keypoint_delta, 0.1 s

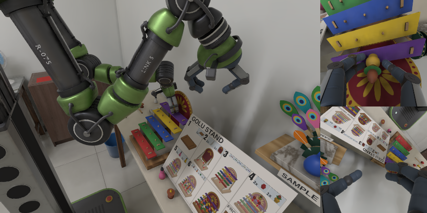R 139 195 409, 11 94 33, -94 0 33, 46, tips 0 -32 129, 12 31 130, -12 31 130. L 65 449 745, 26 97 4, -15 0 99, 37, tips 0 28 145, 12 -27 146, -12 -26 146. Base. Camera 666, 0 51 86, 100 1 0

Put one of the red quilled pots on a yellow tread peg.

R500500500504500498495500501t500500500i500500500m500500500 L500500500500499505501499496t500502500i500499500m500499500 B500500500
